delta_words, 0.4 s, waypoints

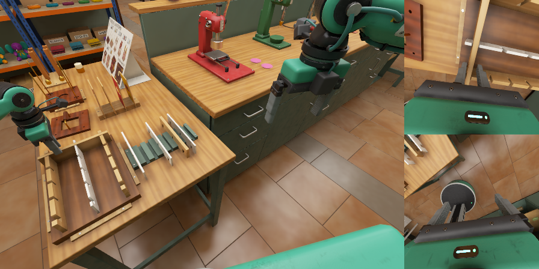R 210 264 326, 0 100 0, 98 0 22, 110. L -503 483 405, 0 100 0, 58 0 -81, 25. Base. Camera 570, 0 72 70, 100 0 0

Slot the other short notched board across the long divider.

R right 1 tipaway 0 L right 70 up 27 away 12 ccw 17 B501500500
